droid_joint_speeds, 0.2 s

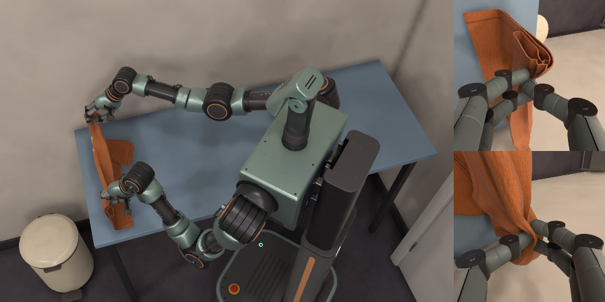R joints 67 -20 31 6 -65 -31, 772 59 160, 47 37 -80, 54 60 59, 0, tips 0 -6 143, 12 8 145, -12 8 145. L joints 17 4 128 -3 -112 -138, 525 275 161, 52 12 -85, 59 66 46, 0, tips 0 0 141, 12 -8 147, -12 -1 143. Torso joints 671. Base. Camera -181 756 1616, 28 -47 -84, -86 -51 1

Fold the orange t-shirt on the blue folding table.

[0.02, 0.00, -0.03, -0.01, 0.02, 0.00, 1.00, 0.000, 0.005, 0.001, 0.000, 0.000, 0.000, 0.000, 0.000, 0.000, 0.00, -0.01, -0.01, -0.01, 0.00, -0.01, 1.00, 0.000, 0.000, 0.000, 0.000, 0.000, 0.000, 0.000, 0.000, 0.000, 0.000, 0.000, 0.000, 0.00]
